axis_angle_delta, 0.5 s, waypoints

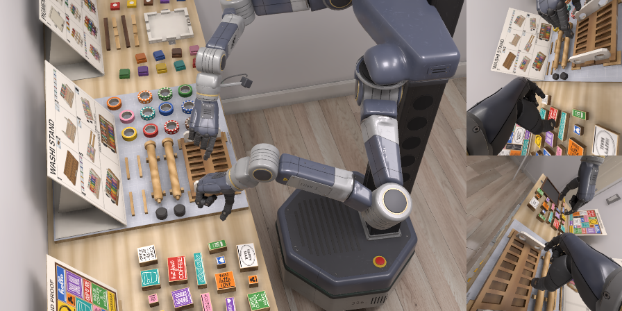R 512 128 131, 19 -4 -98, 9 100 -2, 46, tips 15 5 124, 15 89 125, 6 43 74, -10 40 66, -22 39 59. L 521 370 161, 22 26 -94, -75 66 0, 34, tips 15 -13 124, 15 -80 126, 6 -44 74, -10 -40 66, -21 -39 60. Base. Camera 567 1299 1476, -7 -64 -77, -99 13 -2

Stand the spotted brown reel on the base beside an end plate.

right position: 1.7 -13.4 -1.8; rotation: -0.19 -0.91 -0.38 27.2; gripper: 3.5; thumb: 0.0 0.3 0.0; index: 0.1 -0.4 0.0; middle: 0.0 0.0 0.0; ring: 0.0 0.0 0.0; little: 0.1 0.0 0.0
left position: 0.0 0.0 0.0; gripper: 3.4; thumb: 0.0 0.0 0.0; index: 0.0 -0.1 0.0; middle: 0.0 0.0 0.0; ring: 0.0 0.0 0.0; little: 0.0 0.0 0.0
